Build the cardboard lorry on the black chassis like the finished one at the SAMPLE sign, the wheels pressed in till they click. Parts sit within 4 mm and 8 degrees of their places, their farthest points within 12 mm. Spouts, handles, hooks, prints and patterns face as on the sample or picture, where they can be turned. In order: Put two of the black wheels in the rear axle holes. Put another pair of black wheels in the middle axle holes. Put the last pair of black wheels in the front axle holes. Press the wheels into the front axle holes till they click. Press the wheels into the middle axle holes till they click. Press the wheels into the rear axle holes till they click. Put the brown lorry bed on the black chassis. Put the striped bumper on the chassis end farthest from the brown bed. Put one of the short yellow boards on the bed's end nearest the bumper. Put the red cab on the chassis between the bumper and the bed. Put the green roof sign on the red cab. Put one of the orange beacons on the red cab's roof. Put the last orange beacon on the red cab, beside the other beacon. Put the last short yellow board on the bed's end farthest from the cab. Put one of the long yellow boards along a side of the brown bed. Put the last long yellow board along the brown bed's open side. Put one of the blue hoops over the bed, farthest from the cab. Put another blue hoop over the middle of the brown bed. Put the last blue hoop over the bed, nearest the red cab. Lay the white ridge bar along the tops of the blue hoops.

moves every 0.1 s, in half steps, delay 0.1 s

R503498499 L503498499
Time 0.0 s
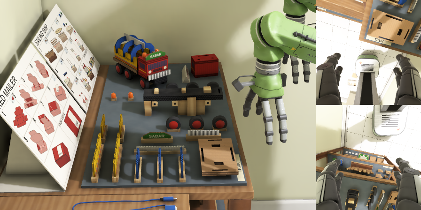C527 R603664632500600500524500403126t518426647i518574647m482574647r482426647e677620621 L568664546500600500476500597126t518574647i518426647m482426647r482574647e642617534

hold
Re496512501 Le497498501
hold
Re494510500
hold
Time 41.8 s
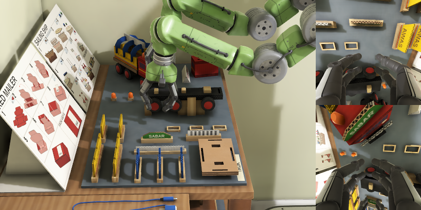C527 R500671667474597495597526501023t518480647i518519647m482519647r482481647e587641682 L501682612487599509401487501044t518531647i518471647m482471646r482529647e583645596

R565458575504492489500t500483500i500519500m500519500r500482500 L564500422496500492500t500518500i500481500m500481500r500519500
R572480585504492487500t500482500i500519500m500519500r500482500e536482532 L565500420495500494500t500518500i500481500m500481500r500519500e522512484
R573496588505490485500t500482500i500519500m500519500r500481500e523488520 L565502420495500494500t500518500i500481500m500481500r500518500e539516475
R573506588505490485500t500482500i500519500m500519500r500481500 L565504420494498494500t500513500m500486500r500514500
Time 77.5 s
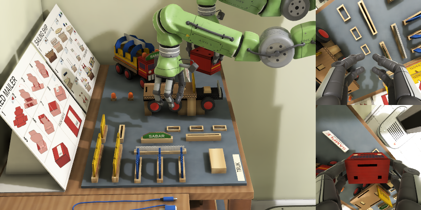C527 R541667673500600501569500428085t518448647i518549647m482549647r482448647e613627686 L507678606498600499456498410017t518517647i518484646m482483646r482517647e583631597

R498486445500536500500e483494486 L477522459501464498500e485498493
R498488445498536499500 L477522459503464499500
R500488446498536499500e484494485 L477526459502462501500e487498490
R500488446499536502500 L479530460500464500500
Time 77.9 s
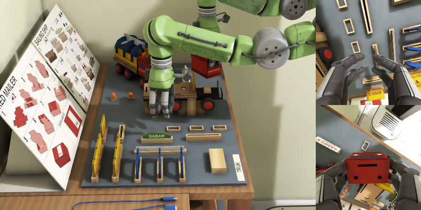C527 R540664661501600501547500412085t518448647i518549647m482549647r482448647e610625683 L501683598500600499482499402017t518517647i518484646m482483646r482517647e578630594

R500488446499538502500 L483542467500470500500
R500486446498538499500 L487550475502478501500
R500488448498536499500 L493546487500488500500
R500492448500536500500 L499534496499496502500
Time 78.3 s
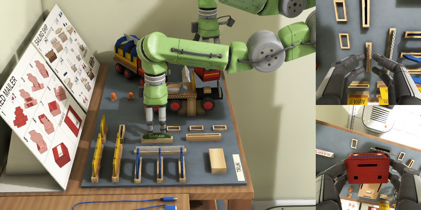C527 R540662651500600500524500403085t518448647i518549647m482549647r482448647e608622680 L498692592501600500499500400017t518517647i518484646m482483646r482517647e575631592

R500504454500532500500 L504518501
R500518460497526501500 L504506501
R501528475497516501500
R501526490499508502500
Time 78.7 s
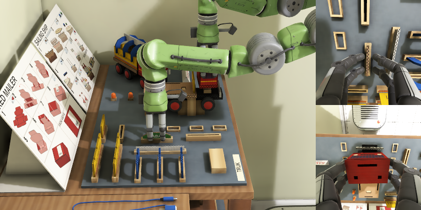C527 R539665641500600500501500400085t518448647i518549647m482549647r482448647e605621676 L498696592500600500500500400017t518517647i518484646m482483646r482517647e575633591

R503516499
Re492524498 Le498506499
Re490520497
Re490512497
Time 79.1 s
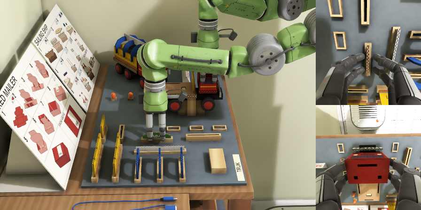C527 R539668640500600500500500400085t518448647i518549647m482549647r482448647e605624676 L498696592500600500499500400017t518517647i518484646m482483646r482517647e575634591

Re492508498
Re492506498
Re492506498
Re492506498
Re494508498 Le498496499
R503500503 L504496501
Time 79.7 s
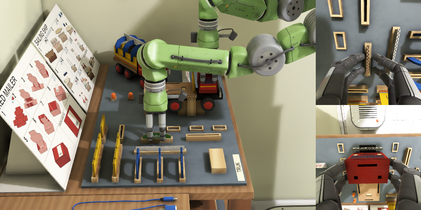C527 R539668640500600500500500400085t518448647i518549647m482549647r482448647e605625676 L498696592500600500499500400017t518517647i518484646m482483646r482517647e575634591

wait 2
R501498503
hold
R502500501
R504502499501500498500
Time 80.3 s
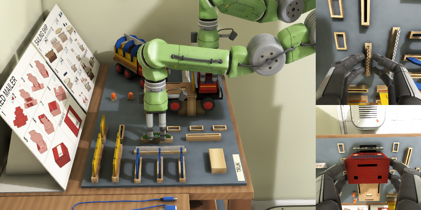C527 R539668641500600500500500400085t518448647i518549647m482549647r482448647e605625676 L498695592500600500499500400017t518517647i518484646m482483646r482517647e575634591

R504502499
R502504501
R502506501
R502504501
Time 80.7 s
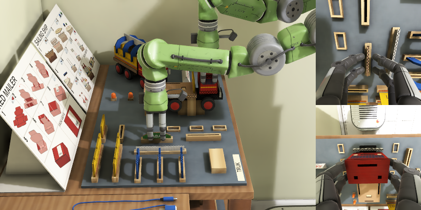C527 R539669641501600501500501400085t518448647i518549647m482549647r482448647e605626676 L498695592500600500499500400017t518517647i518484646m482483646r482517647e575634591

R504502501
hold
hold
hold
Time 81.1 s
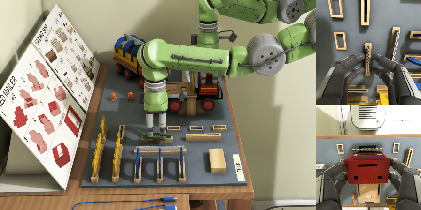C527 R539669641501600500500500400085t518448647i518549647m482549647r482448647e605626676 L498695592500600500499500400017t518517647i518484646m482483646r482517647e575634591

R502504501 L501500503
R502510501498500499500 L501500504
R502514501
R504514501 L501498503500498500500
R504510501
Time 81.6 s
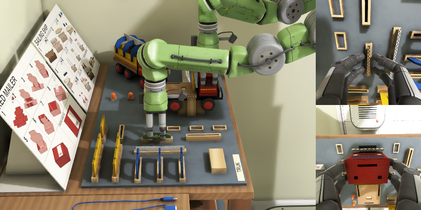C527 R539671641501600500500500400085t518448647i518549647m482549647r482448647e605627676 L498696593500600500500500400017t518517647i518484646m482483646r482517647e575634592

hold
hold
R504502501t500508501i500485500m500485500r500519500 Lt500497500i500502501m500502501r500497500
R504498501t500503500i500495500m500495500r500506500 Lt500495500i500504501m500504501r500494500
Rt500499500i500501500m500501500r500499500 Lt500495500i500505500m500504500
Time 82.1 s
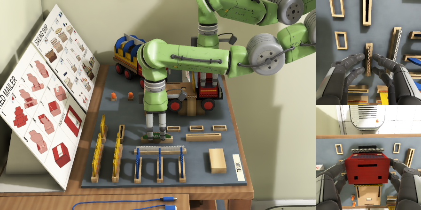C527 R539671641501600500500500400086t518448647i518549647m482549647r482448647e605627676 L498696593500600500500500400015t518515647i518484647m482484647r482516647e575634592

Rt500499500i500501500m500501500r500499500 Lt500495500i500506500m500506500r500494500
Rt500498500i500501500m500501500r500499500 Lt500495500i500506500m500506500r500494500
Rt500498500i500502500m500502500r500498500 Lt500495500i500506500m500506500r500494500
Rt500495500i500506500m500506500r500495500 Lt500497500i500506500m500506500r500494500
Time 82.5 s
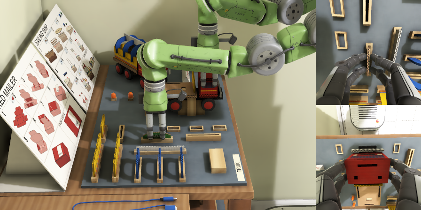C527 R539671641501600500500500400091t518445647i518552647m482552647r482445646e605627676 L498696593500600500500500400003t518509647i518490647m482490647r482509647e575634592

Rt500493500i500510500m500510500r500491500 Lt500496498i500507497m500507497r500493497
Rt500495500i500508500m500508500r500494500 Lt500490495i500515492m500515492r500485492
Ri500504500r500498500 Lt500484492i500522487m500523487r500477487
R500496500 L502496501t500484491i500523487m500523487r500477486
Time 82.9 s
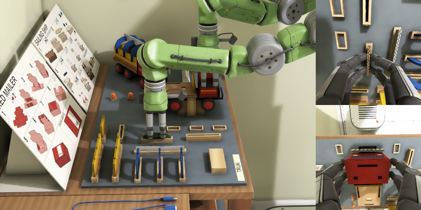C527 R539671641501600500500500400106t518439647i518561647m482561647r482438647e605627676 L498696593500600500500500400000t518508647i518492647m482492647r482508647e575634592

R502486501 L502484501i500522488m500522488r500477487
R501472503t500506500i500498500m500498500r500503500 L504468501500502500500t500485492
R499454510t500511500i500493500m500493500r500508500 L510450507500508500500r500478488
R495442524t500511500i500489500m500489500r500512500e489476501 L518438516499514502500
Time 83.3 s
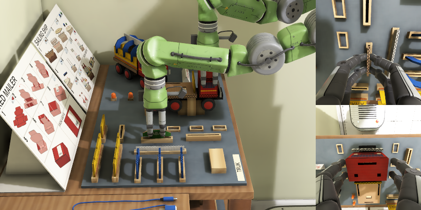C527 R539667641501600500500500400102t518442647i518560647m482560647r482440647e605623676 L498691593500600500499500400000t518507646i518492647m482492647r482507646e576632592

R488452546501500503500t500508500i500489500m500489500r500512500e491486510 L527442527497524503500e519498512
R479470569501500504500i500489500m500489500r500512500e492496519 L536456539495534503500e512508510
R471488587501500504500t500503500i500489500m500489500r500512500 L541466542496538501500
R466496594501500504500t500504500i500489500m500489500r500512500 L541468544497538503500
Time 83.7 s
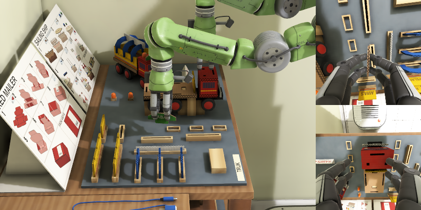C527 R536659650499600500500500400081t518452647i518548647m482548647r482453647e604622678 L503681598498600498483498402000t518507646i518492647m482492647r482507647e580633594

R467502599501502504500t500506500i500488500m500488500r500512500 L541470542497538503500
R468500597500502506500t500508500i500488500m500488500r500512500 L542470540495538503500
R468500597502500507500t500508500i500488500m500488500r500512500 L542470540495536503500
R468500595t500511500i500488500m500488500r500511500 L541470542497536503500
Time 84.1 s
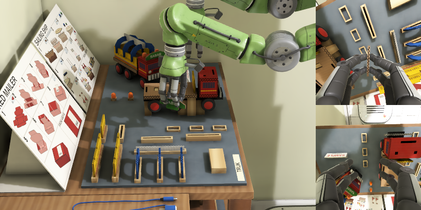C527 R528659673495600499500499400057t518459647i518533647m482533647r482469647e601625686 L513674608493600496453493412000t518507646i518492647m482492647r482507647e591633598

R468500589501500504500t500512500i500494500m500494500r500505500 L539470542497538503500
R471500579501500504500t500513500i500495500m500494500r500504500 L540472540495538503500
R480500559503500505500t500503499i500496499m500496499r500504499 L541470538495536503500
R489500536t500506498i500487497m500487497r500512497 L542470540497536501500
